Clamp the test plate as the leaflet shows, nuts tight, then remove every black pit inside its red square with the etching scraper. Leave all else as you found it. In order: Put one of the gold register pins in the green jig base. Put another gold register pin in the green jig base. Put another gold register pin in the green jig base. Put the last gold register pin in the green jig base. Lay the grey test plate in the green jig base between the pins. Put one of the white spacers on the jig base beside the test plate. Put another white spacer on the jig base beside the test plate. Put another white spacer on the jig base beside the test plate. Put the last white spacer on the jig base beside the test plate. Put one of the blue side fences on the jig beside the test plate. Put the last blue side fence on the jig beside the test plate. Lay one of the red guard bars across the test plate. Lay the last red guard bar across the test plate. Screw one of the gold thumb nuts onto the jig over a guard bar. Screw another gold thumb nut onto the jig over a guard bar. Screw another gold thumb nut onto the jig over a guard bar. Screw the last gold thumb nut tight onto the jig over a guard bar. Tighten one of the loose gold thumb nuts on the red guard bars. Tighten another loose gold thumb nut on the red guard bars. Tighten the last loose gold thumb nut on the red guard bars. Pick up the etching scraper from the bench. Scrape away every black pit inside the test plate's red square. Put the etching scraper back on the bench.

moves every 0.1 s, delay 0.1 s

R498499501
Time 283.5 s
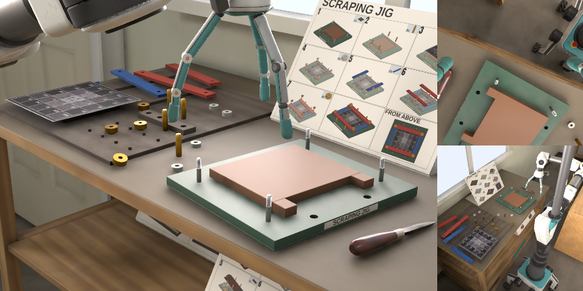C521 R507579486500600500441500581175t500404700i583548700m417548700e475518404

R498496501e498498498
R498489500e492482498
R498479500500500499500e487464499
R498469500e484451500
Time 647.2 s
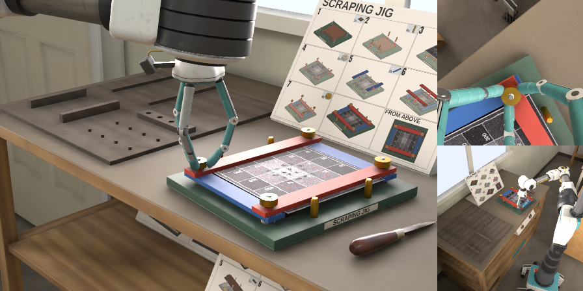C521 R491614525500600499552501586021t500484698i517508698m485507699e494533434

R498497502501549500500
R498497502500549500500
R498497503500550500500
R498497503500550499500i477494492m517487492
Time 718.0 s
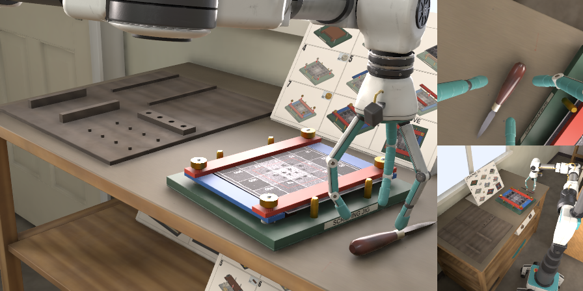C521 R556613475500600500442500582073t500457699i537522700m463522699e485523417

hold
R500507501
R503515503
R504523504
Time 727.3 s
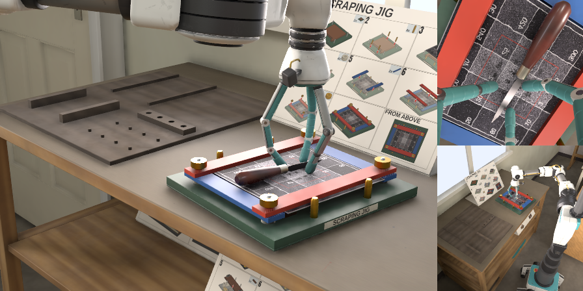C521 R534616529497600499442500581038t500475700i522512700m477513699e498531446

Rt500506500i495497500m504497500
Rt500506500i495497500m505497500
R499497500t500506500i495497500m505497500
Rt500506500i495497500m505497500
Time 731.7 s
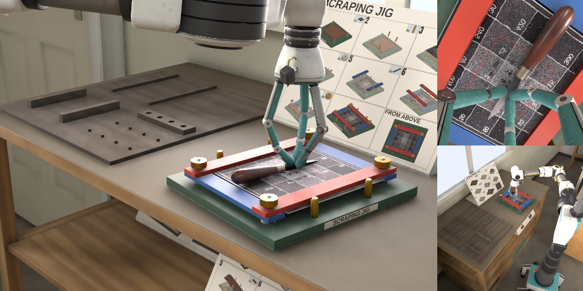C521 R528615534498600497424500566003t500489699i502504698m493504698e499532449

R524501469500539500500
R539502442501566500500
R527502454501550500500
R504501493500506500500
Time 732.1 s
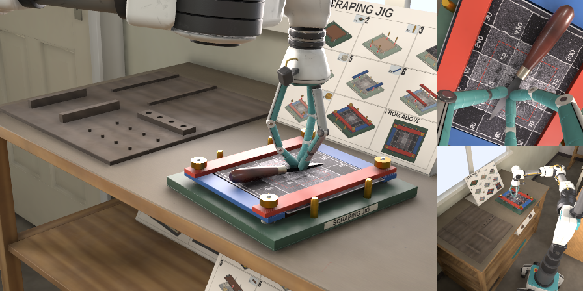C521 R536615523497600499463500593003t500490698i502505698m493505698e497530441

R477501533499462500500
R456501555499434500500e510507536
R463501540499450500500
R494501505500494500500
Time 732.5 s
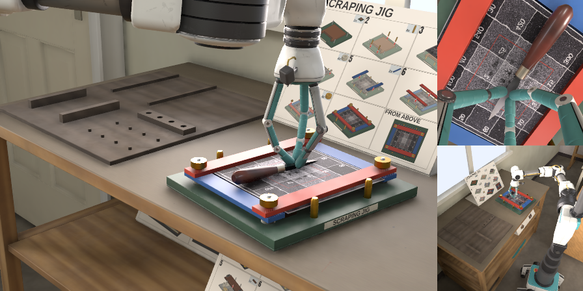C521 R528615534498600498425500566003t500489699i502504698m493504698e499532449

R524502469500538500500
R539502443501566500500
R527502454501550501500
R504501492500506500500
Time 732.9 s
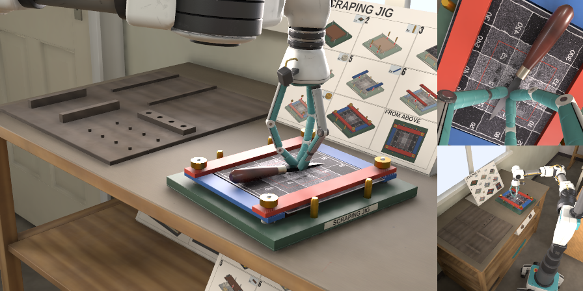C521 R536615523497600499463500593003t500490698i502505698m493505698e497530441

R478501532499462500500
R456501554499434499500e510507536
R463501541499450500500
R493501506500494500500
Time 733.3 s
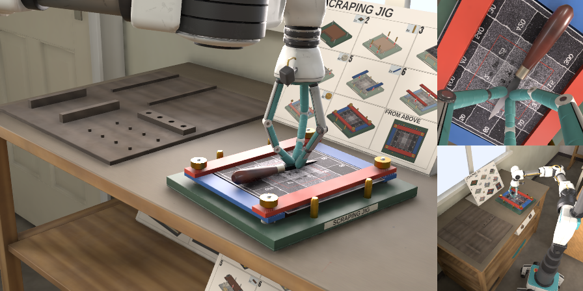C521 R528615534498600498424500566003t500489699i502504698m493504698e499532449

R524502469500539500500
R539502442501566500500
R528502454500550501500
R504501493500506500500
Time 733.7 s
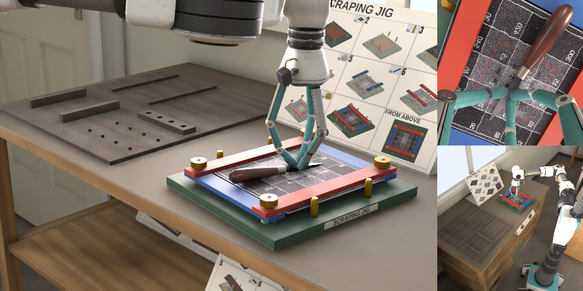C521 R536615523497600499463500593004t500489698i502505698m493505698e497530441

R477501533499462500500
R456501554499434499500e510508536
R461501542499448500500
R490501510500488500500
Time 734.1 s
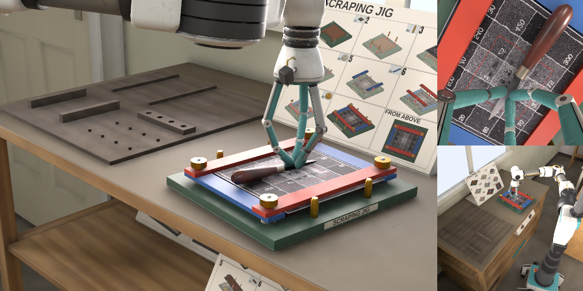C521 R528615534498600497424501565003t500488699i502504698m493504698e499532449

R520501477500529500500
R536502454501554501500
R533502452501553501500
R520502466500536500500
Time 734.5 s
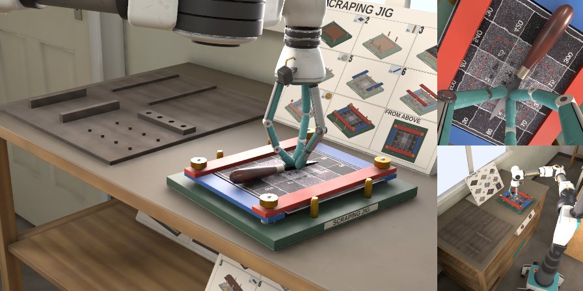C521 R535615525497600499455500589004t500489698i502505698m493505698e497531443

R508502482500518500500
hold
hold
hold
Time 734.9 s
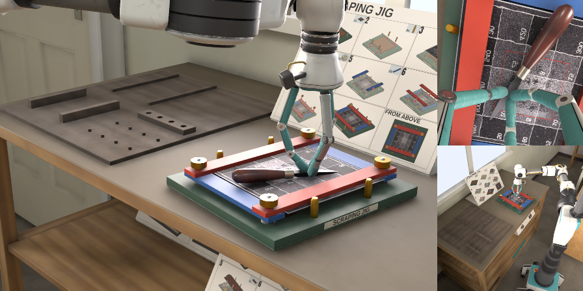C521 R537615521497600500469499595004t500489698i502505698m493505698e496530440

R487502517499480500500
R475502535499459500500
R459502548499441500500e509507532
R456502544499442500500e507505527
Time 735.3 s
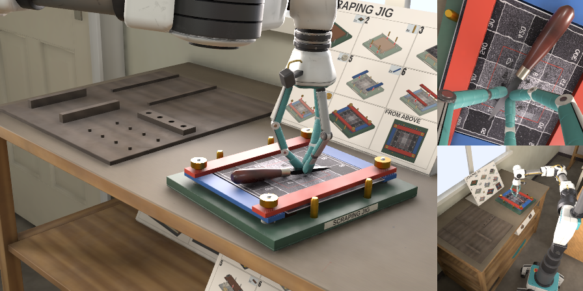C521 R532615529498600498440500580003t500488699i502504698m493504698e498532446

R480502516500478500500e502500508
R513502483500521500500
R534502453501557500500
R536502443500565501500
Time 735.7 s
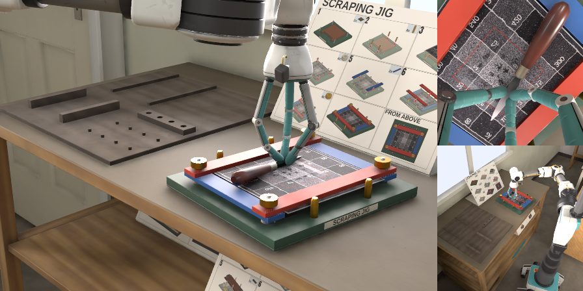C521 R531615530498600498439500579004t500489698i502505698m493505698e498531446

R516502472500529500500
R491502513500483500500
R467502545500445500500
R455502552499436500500e509507533
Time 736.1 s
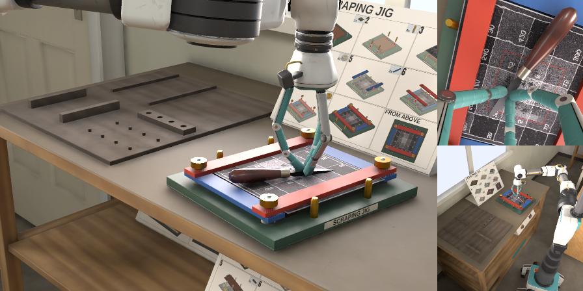C521 R533616527498600499445500583003t500488699i502504698m493504698e498531444

R477502524499471500500
R509502488500517500500
R533502455500555500500
R536502443501564501500
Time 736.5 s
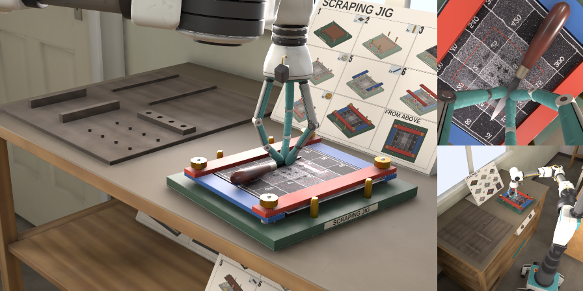C521 R531615530498600498439500580004t500489699i502505698m493505698e498531446

R516502472500529500500
R491502513500483500500
R466502545499445500500
R455502552499436500500e509508533
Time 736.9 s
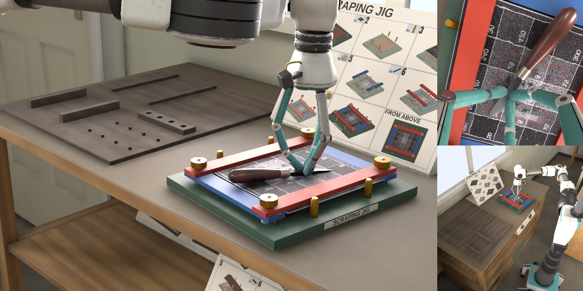C521 R533616527498600499445500583003t500488699i502504698m493504698e498531444

R477501523499471500500e504503515
R510502488500517500500e498496492
R533502455501555500500
R536502443501564501500
